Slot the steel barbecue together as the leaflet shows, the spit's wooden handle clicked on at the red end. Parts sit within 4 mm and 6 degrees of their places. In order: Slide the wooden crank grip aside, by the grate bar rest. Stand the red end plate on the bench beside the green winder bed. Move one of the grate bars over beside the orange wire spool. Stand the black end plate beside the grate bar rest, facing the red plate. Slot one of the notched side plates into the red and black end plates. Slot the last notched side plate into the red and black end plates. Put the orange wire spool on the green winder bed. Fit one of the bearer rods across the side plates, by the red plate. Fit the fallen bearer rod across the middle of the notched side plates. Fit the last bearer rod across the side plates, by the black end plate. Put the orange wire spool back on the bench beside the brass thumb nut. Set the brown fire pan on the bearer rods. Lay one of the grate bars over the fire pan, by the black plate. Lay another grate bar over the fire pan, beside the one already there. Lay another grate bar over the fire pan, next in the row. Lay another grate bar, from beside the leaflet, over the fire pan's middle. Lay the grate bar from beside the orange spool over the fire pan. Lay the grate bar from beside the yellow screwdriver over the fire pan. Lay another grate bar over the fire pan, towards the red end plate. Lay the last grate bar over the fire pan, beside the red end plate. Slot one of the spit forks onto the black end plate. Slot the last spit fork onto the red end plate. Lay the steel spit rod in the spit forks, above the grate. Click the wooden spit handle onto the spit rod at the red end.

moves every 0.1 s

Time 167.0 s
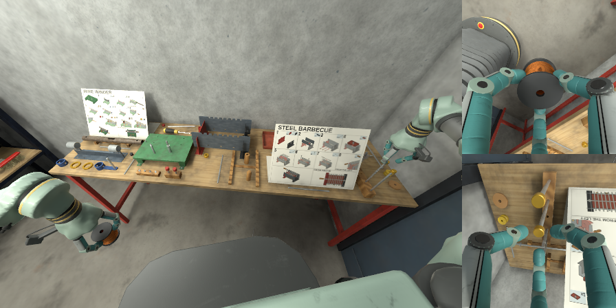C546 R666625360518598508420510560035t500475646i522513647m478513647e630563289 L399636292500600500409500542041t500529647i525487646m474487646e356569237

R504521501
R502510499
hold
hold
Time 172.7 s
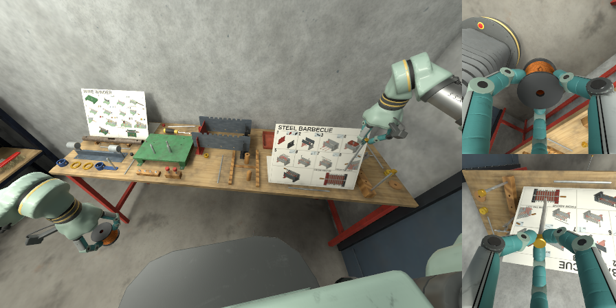C546 R623597358519598509420510559011t500488645i512507646m488507646e632553287 L399635292499600500409499542041t500529647i525487646m474487646e356569237

B506521500
B508529500
B510538500
B512546500
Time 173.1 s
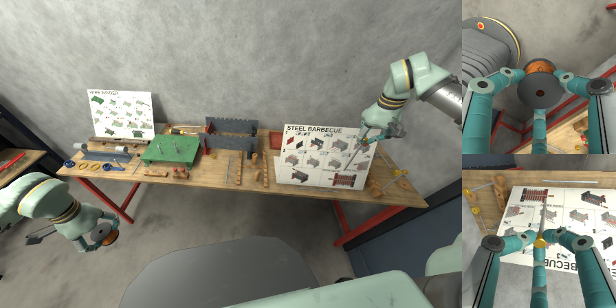C546 R622597358519598509420510559011t500488645i512507646m488507646e633553287 L398636292500600500409500542041t500529647i525487646m474487646e357569236

B514552499
R499498498 B515557499
B517563500
B518567500
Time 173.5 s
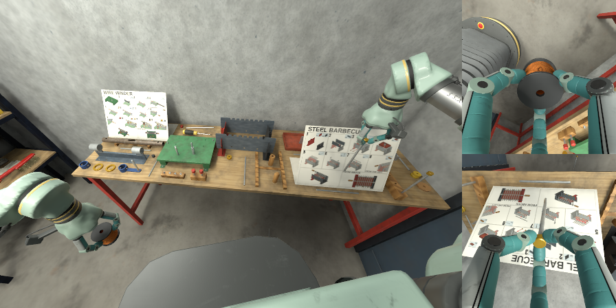C546 R623597358519598509420510559011t500488645i512507646m488507646e635553287 L399635292499600500409499542041t500529647i525487646m474487646e359569237

B519570500
B519571499
B519572500
B519571500
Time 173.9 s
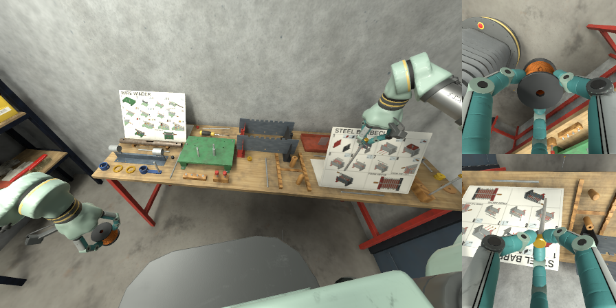C546 R623597358519598509420510559011t500488645i512507646m488507646e636553286 L400636292500600500409500542041t500529647i525487646m474487646e360569237

B518570500
B518567499
B517563500
Rt500530479i460479461m541478457 B516558500
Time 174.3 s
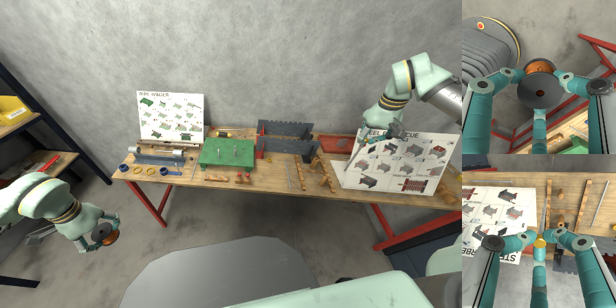C546 R623597358519598509420510559011t500488645i512507646m488507646e636553286 L400636292500600500409500542041t500529647i525487646m474487646e360569237

B514552500
B512545499
B510538500
B508530500
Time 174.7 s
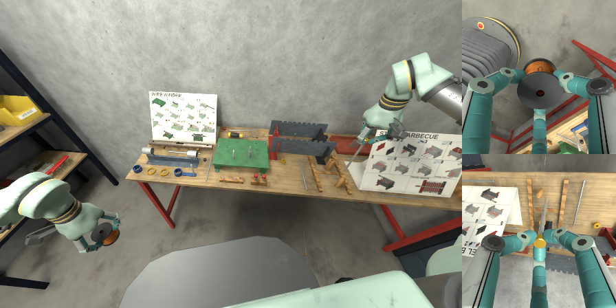C546 R624597358519598509420510559011t500488645i512507646m488507646e635553286 L400636292500600500409500542041t500529647i525487646m474487646e359569237

B506522500
B503512500
hold
hold
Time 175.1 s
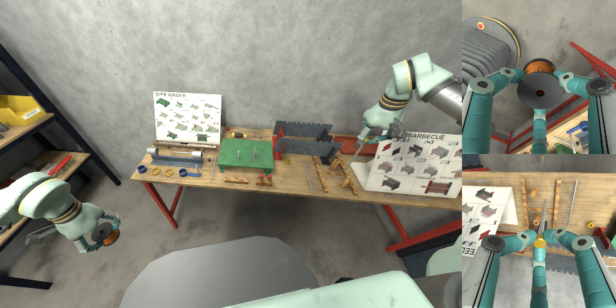C546 R624597358519598509420510559011t500488645i512507646m488507646e634553286 L400636292500600500409500542041t500529647i525487646m474487646e358569237

hold
hold
hold
hold
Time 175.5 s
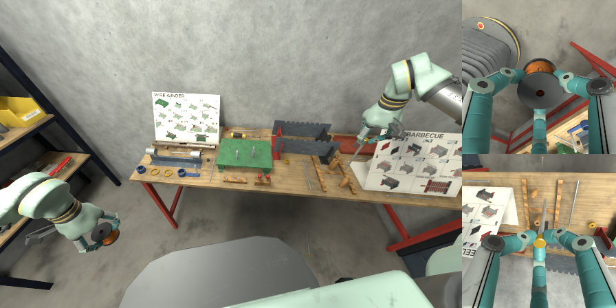C546 R623597358519598509420510559011t500488645i512507646m488507646e632553287 L399636292500600500409500542041t500529647i525487646m474487646e356569237

hold
hold
hold
hold
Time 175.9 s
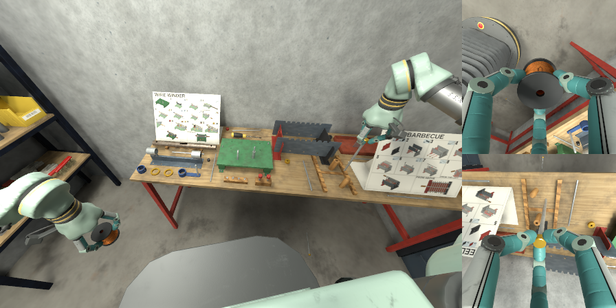C546 R623597358519598509420510559011t500488645i512507646m488507646e632553287 L400636292500600500409500542041t500529647i525487646m474487646e356569237

hold
Re498494501
Re499489500
hold
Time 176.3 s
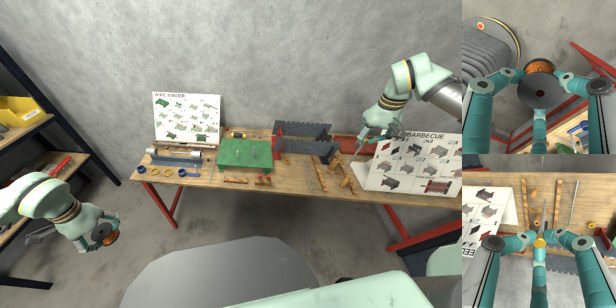C546 R623597358519598509420510559011t500488645i512507646m488507646e632551286 L399636292500600500409500542041t500529647i525487646m474487646e356569237

Re499488500
Re498486502
Re498483501
Re498486501
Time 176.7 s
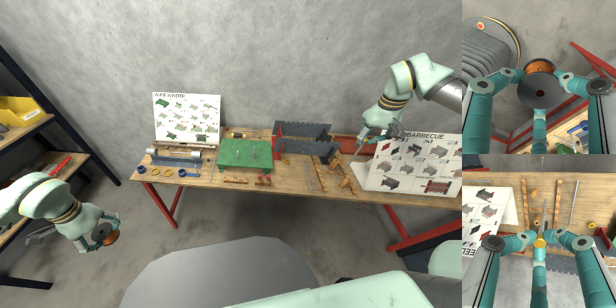C546 R623597358519598509420510559011t500488645i512507646m488507646e632547286 L399636292500600500409500542041t500529647i525487646m474487646e356569237

Re498486500
Re497485502
R499498499e497485501
Rt500529480m542479456e496484502
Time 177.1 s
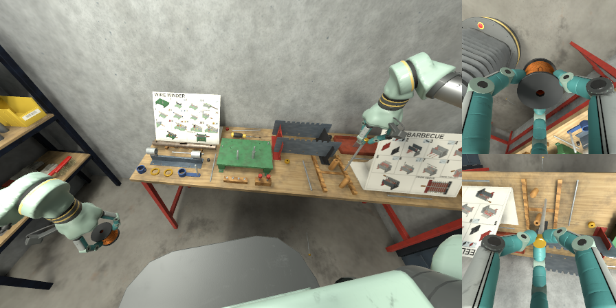C546 R623597358519598509420510559011t500488645i512507646m488507646e632542285 L399636292500600500409500542041t500529647i525487646m474487646e356569237

Re496483501
Re495482502
hold
Rm540476456
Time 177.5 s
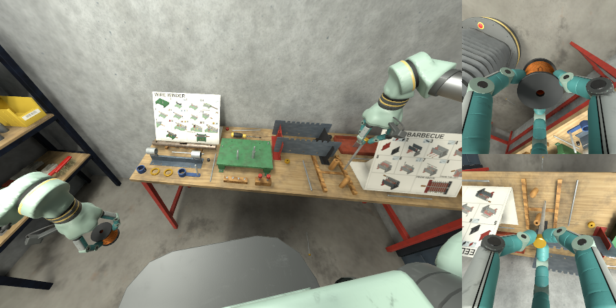C546 R623597358519598509420510559011t500488645i513506646m493512645e631536285 L399636292500600500409500542041t500529647i525487646m474487646e356569237

Ri459480461m537474458
Rt500531478i464480463m526470466
Rt500527479i468486470m520476475
Rt500494503i506508506m483497509
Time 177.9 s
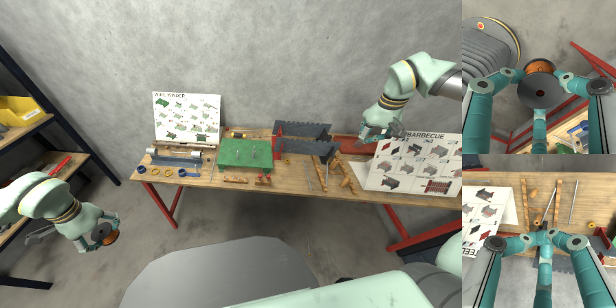C546 R623597358519598509420510559000t500492643i506498641m505508638e631536285 L399635292500600500409500542041t500529647i525487646m474487646e356569237

Rt500498503i502507506m487496509
Rt500499503i501506505m489495507
Rt500502501i498503502m499496502
R499498498500502501500t500504500i496499500m503497500
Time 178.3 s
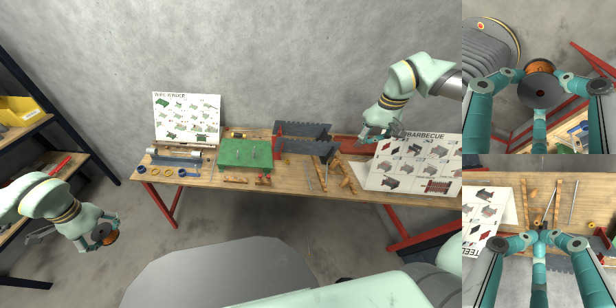C546 R623597358519598509420510559002t500490647i508504647m493504647e631536285 L399635292500600500409500542041t500529647i525487646m474487646e356569237

R496496499501506504500t500505500i495498500
R490494500504510509500t500505500m503498500
R484496500509511516500t500504498i494497497m506496497
R481499498513510522500t500505497i493496496m508495496
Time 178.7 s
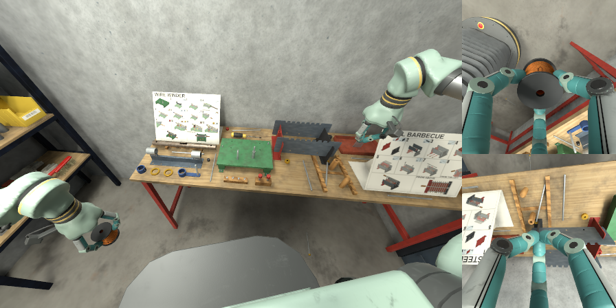C546 R619596359508599513427497568000t500492647i507504648m494504648e632538283 L400636292500600500409500542041t500529647i525487646m474487646e356569237

R482503497512508527500t500505497
R485505497509507529500
R488507498504507531500
R489508499500508531500
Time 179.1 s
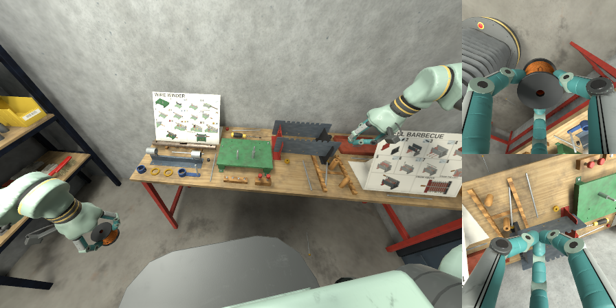C546 R612598359475594524440466573000t500492647i507503647m494503648e637546276 L399635293500600500409500542041t500529647i525487646m474487646e356569237

R490509500496509531500
R490509500493509530500
R491509499491510529500
R491510499489510528500
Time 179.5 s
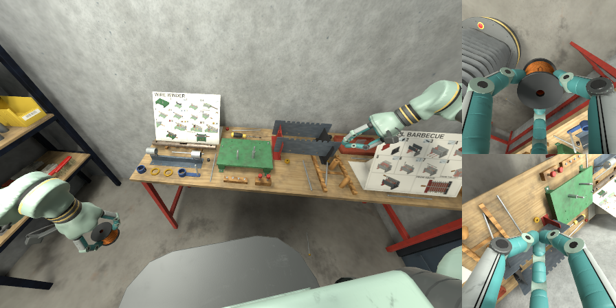C546 R608601359446581521464455582000t500492647i507503647m494503648e637549276 L399636292500600500409500542041t500529647i525487646m474487646e356569237

R490511499488508528500i494497497m506496497
R489514499489504529500
R489516499491499531500
R488517500495497532500m506496496
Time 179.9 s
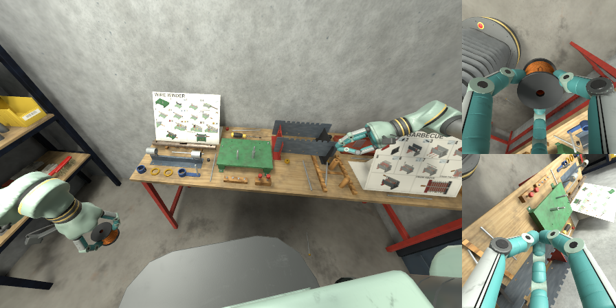C546 R604606359421560513483458589000t500492647i507503648m494503648e634553283 L399635293500600500409500542041t500529647i525487646m474487646e356569237

R487518500499497532500
R486520499503500532500
R485521496505504531500
R485522495507509530500
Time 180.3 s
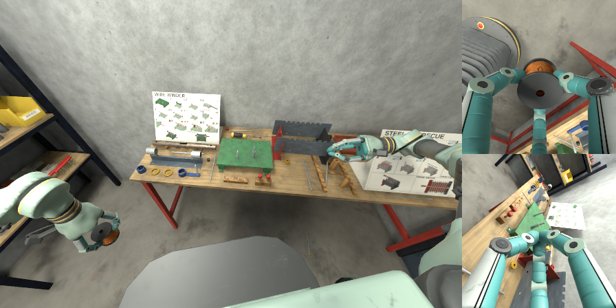C546 R598613359404525515502452588000t500492647i507503648m494503647e628565292 L399635292500600500409500542041t500529647i525487646m474487646e356569237

R485523493507515527500i495496497
R484524492507520524500t500504498
R483524492506524519500
R483524492506528514500e512510475
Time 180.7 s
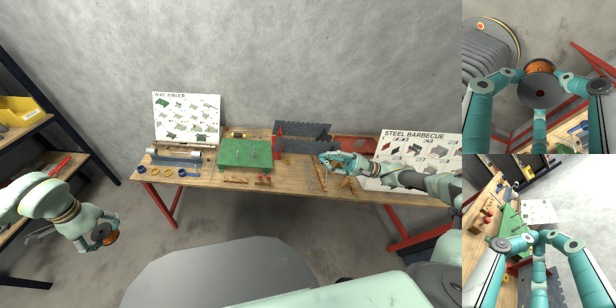C546 R593621358408496539535450579000t500492647i507503648m494503647e630576286 L399635292500600500409500542041t500529647i525487646m474487646e356568237

R483524493505530510500
R484525493504531508500m506497497
R484524493504532506500
R485524494503532504500
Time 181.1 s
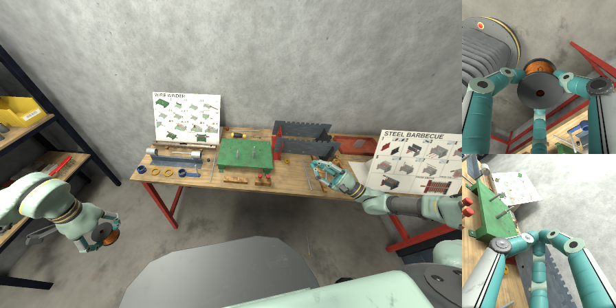C546 R588630357430485569566451556000t500492647i507503648m494503647e633579278 L399636293500600500409500542041t500529647i525487646m474487646e356569237

R485523495502533502500
R486523495500533501500
R486523496499533500500
R487525496497532499500e486529504
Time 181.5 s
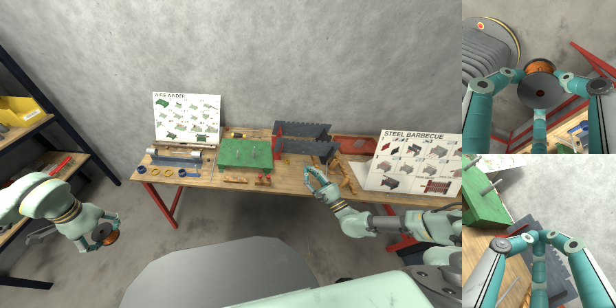C546 R584639356462484591583451526000t500492647i507503648m494503648e632587275 L399636293500600500409500542041t500529647i525487646m474487646e356569237

R487527498494532498500
R487532498491531498500
R487539500488530498500
R488544500486526498500
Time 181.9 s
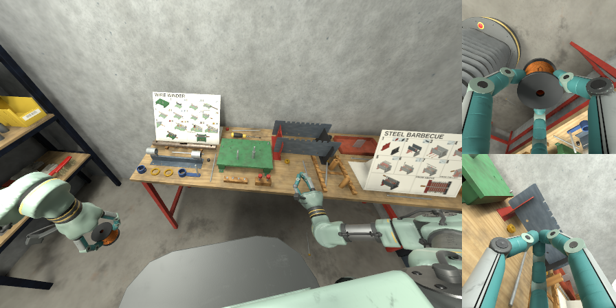C546 R580651356498495600587451500000t500492647i507503648m494503648e625599277 L400636293500600500409500542041t500529647i525487646m474487646e356569237

R490542501486521499500
R493533500489514500500
R496519500493507501500
hold
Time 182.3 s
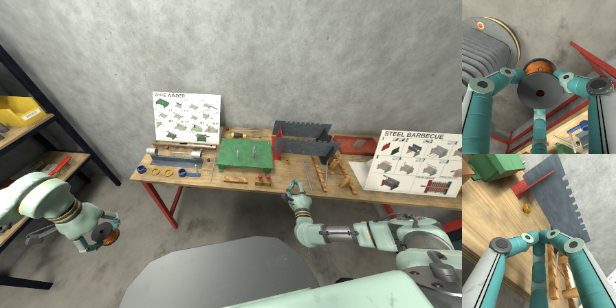C546 R578663356514508599586450492000t500492647i507503648m494503648e617609279 L400636293500600500409500542041t500529647i525487646m474487646e357569237

hold
R501499499500500500500m505497497
hold
R501494498501500500500
R501483495503498500500
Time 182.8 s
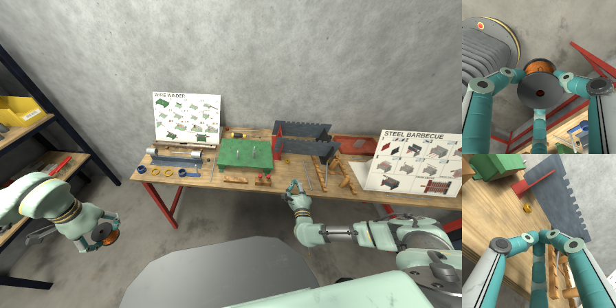C546 R578662356514508599586450492000t500492647i507503648m494503647e616609279 L400636293500600500409500542041t500529647i525487646m474487646e356569237

R501468490506496500500
R502454484510493500500e521478493
R502445480513490499500
R503443476517485498500
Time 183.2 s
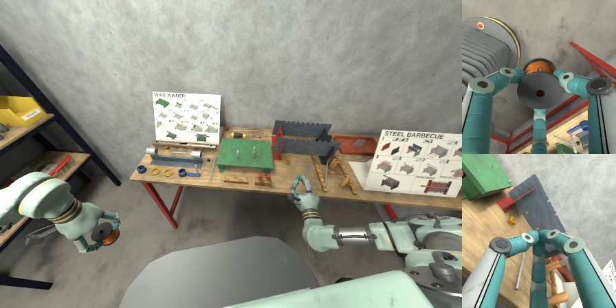C546 R578646351505496600587451494000t500492647i507503648m494503647e623602277 L400636292500600500409500542041t500529647i525487646m474487646e356569237

R503447476519481495500
R504457476520478492500
R504468479519477488500
R505478483519478486500 Lt500473488m523521486
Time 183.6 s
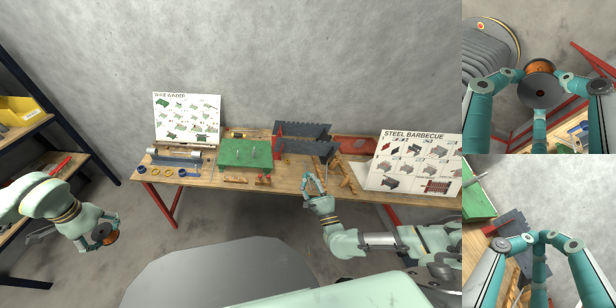C546 R578631344478475594581442504000t500492647i507503648m494503647e631592271 L399636293500600500409500542041t500529647i525487646m474487646e356569238

R505483487519478484500
R505487490519479484500
R504489491519480483500
R504490493519481483500
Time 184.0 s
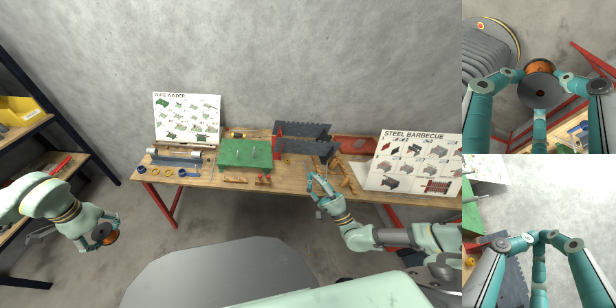C546 R579626340450463578567426508000t500492647i507503648m494503647e634587270 L399636293500600500409500542041t500529647i525487646m474487646e356569237

R504491494520482482500
R504492495521483482500
R504493495521483483500t500504498
R503493496522484483500
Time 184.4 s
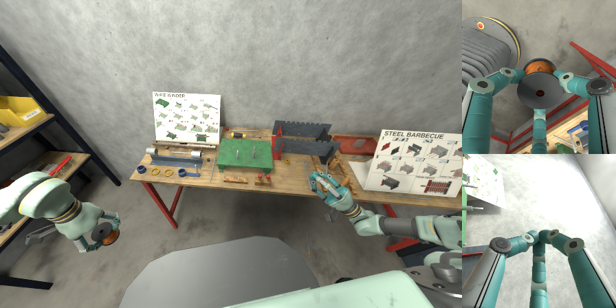C546 R580624337427460555548412500000t500492647i507503648m494503647e633586272 L399636293500600500409500542041t500529647i525487646m474487646e356569237

R503493497523484484500
R502493497524485484500
R502493497524485485500
R502493497525486486500
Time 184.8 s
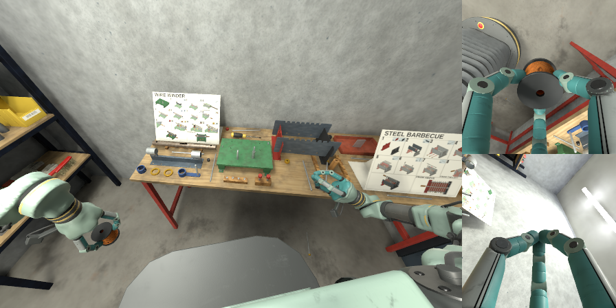C546 R580622336411463528532407481000t500492647i507503648m494503647e631587275 L399636293500600500409500542041t500529647i525487646m474487646e356569237

R502493497525486487500m505498497e489503522
R501493497526486488500e488502522
R500493498526485488500
R500493498527485489500
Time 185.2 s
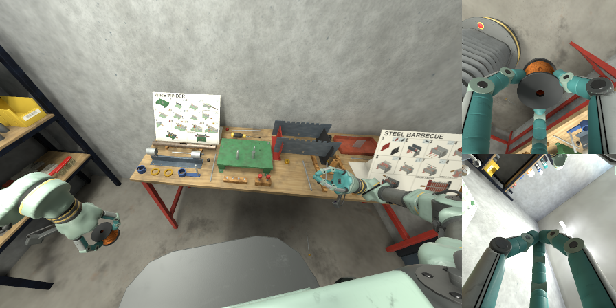C546 R580620335404473502524413457000t500492647i507503648m494504647e628588282 L399636293500600500409500542041t500529647i525487646m474487646e356569237

R500494498527485490500
R500494497526484491500
R499494497526484491500
R499494497526484491500
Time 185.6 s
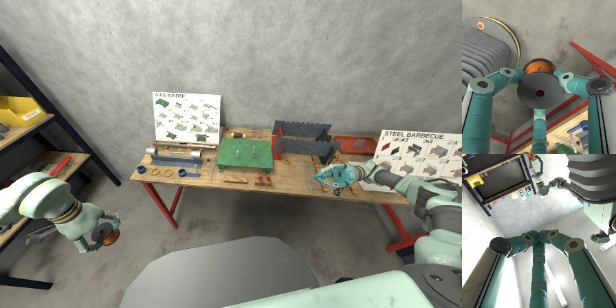C546 R580619334404487477525428435000t500492647i507503648m494504647e624588289 L399636292500600500409500542041t500529647i525487646m474487646e356569237

R498494497527484491500
R498494496527484491500
R498494496527484491500
R498494495527485491500i495497497
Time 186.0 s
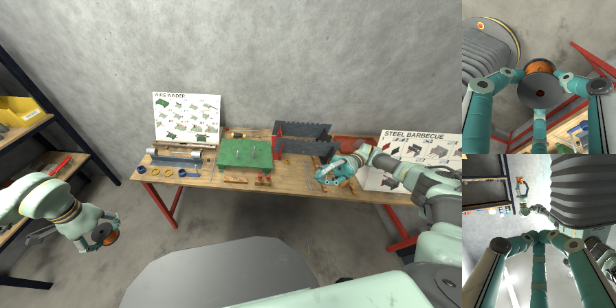C546 R580618332410509458532449420000t500492647i507503648m494504647e622583294 L399636292500600500409500542041t500529647i525487646m474487646e356569237

R498494495527485491500
R497494495527485491500
R497495495527484491500t500503498
R497496495526484491500
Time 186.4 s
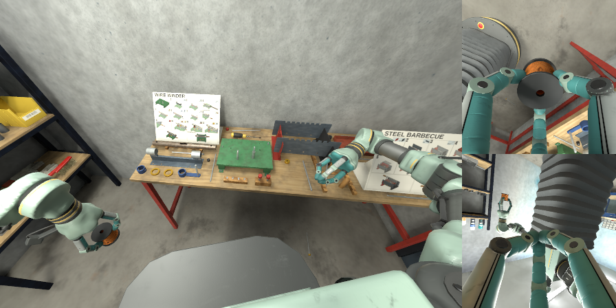C546 R579618331421534449543472414000t500492647i507503647m494504647e625576294 L399636292500600500409500542041t500529647i525487646m474487646e356569237

R497496494526484490500
R496496494526484490500i496497497
R496497493526484490500
R496498493525484490500
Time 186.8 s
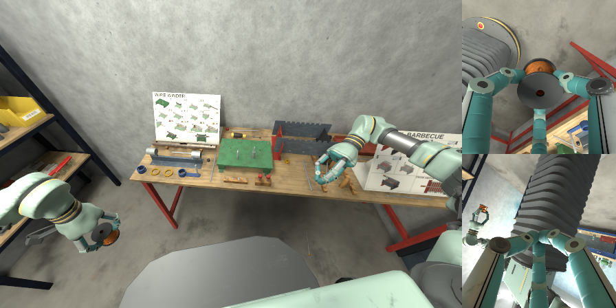C546 R579618329437559449558492419000t500492647i507503647m494504647e628570291 L399636292500600500409500542041t500529647i525487646m474487646e356569237

R496500492525484489500
R496501492524483487500
R495502491523483486500t500504498
R495504491522483485500
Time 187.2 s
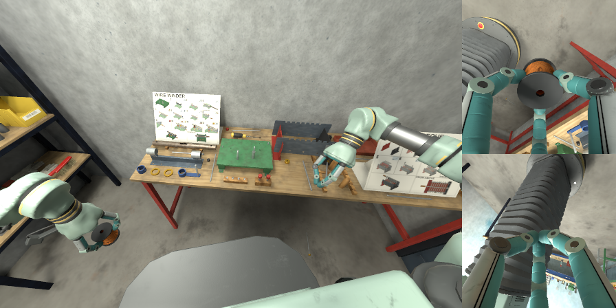C546 R578619327458581459573504432000t500492647i507503647m494504647e631566287 L399636292500600500409500542041t500529647i525487646m474487646e356569237

R495507490522484484500
R495511489522485482500
R495512489519487484500
R497508492512492490500
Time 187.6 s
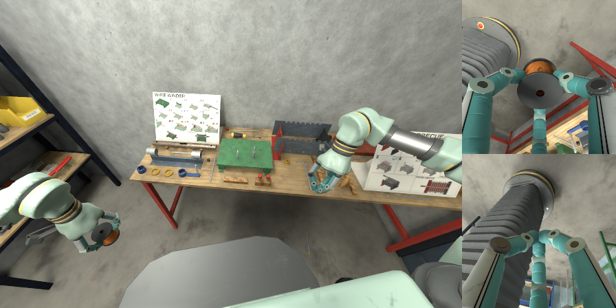C546 R577624324482595476585503448000t500492647i507503647m494504647e633564285 L400636292500600500409500542041t500529647i525487646m474487646e356569237

R499503496
hold
R501499499500500500500
hold
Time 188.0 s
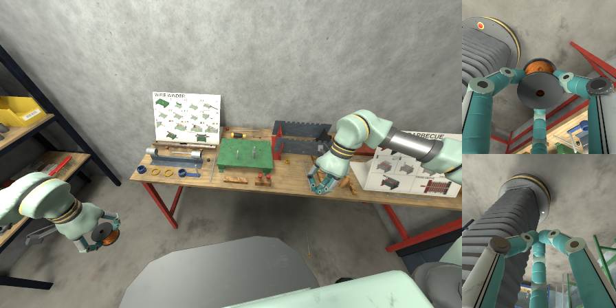C546 R576624324484596477586502449000t500492647i507503647m494504647e633564285 L399636292500600500409500542041t500529647i525487646m474487646e356569237

R500503497503499498500
R498515492511495492500
R496526488517492488500
R495530487519491488500
